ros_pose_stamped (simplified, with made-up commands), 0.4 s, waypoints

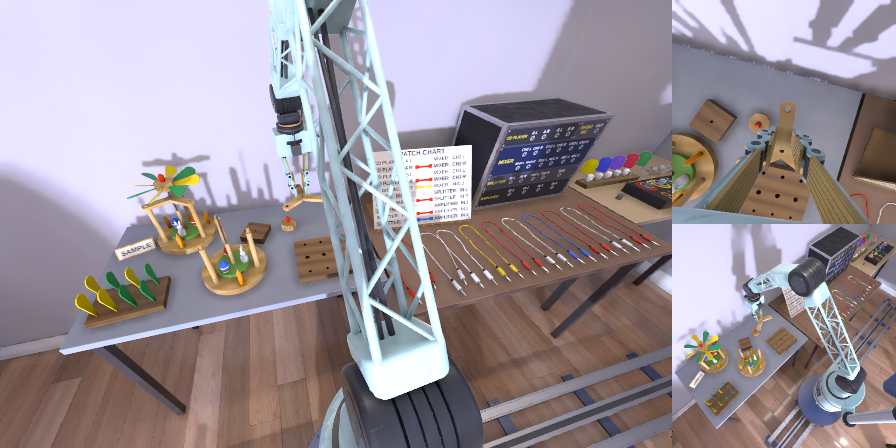R 690 -457 167, -2 -4 -100, -52 -85 5, 27. Base. Camera 33 144 722, 48 -60 -64, -78 -62 0
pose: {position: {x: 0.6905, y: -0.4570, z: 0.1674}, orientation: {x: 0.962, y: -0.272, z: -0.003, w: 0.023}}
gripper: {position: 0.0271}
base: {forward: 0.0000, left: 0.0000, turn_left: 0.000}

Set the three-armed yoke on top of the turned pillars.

pose: {position: {x: 0.7109, y: -0.3405, z: 0.2528}, orientation: {x: 0.974, y: -0.226, z: -0.012, w: 0.019}}
gripper: {position: 0.0181}
base: {forward: -0.0001, left: -0.0001, turn_left: 0.000}
